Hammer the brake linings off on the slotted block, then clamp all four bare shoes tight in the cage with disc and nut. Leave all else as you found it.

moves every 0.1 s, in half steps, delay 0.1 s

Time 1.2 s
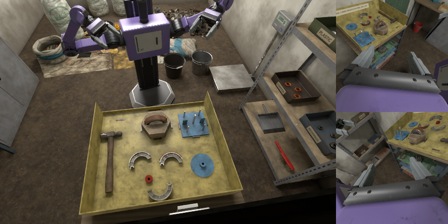C556 R428624449580540456446517417094e333666494 L541616452440547436429504570094e585633559

hold
B504500498
B515500492
B529500483
B543499474
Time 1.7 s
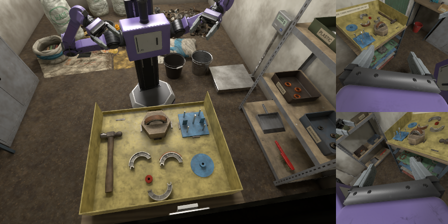C556 R428624446580539454444517419094e333666491 L540615447438547437430504571094e587633551

R502504490 B553498468
L498502493 B560498465
B563498465
B562498465
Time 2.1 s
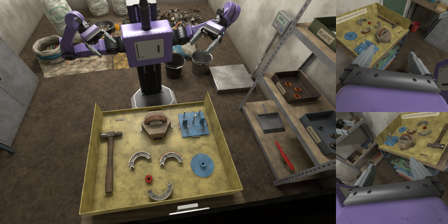C556 R424624425575540447437517424094e335666480 L536615414432547443437504578094e593633515

B557498467
B549499472
B537499480
B523499487
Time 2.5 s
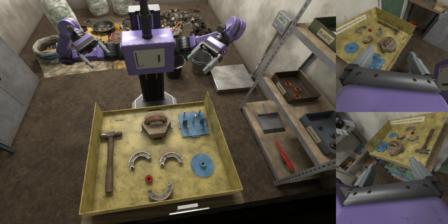C556 R420625407570540441431517430094e335666470 L531616387428547449444503583094e596633483

L501496509
L501496509
hold
hold
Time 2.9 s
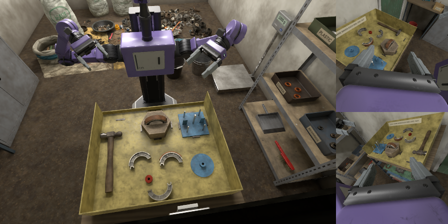C556 R420624407569540440430517430094e335666469 L530615386427547450445504583094e596633480

hold
hold
hold
R502508488503502503500 B500500500
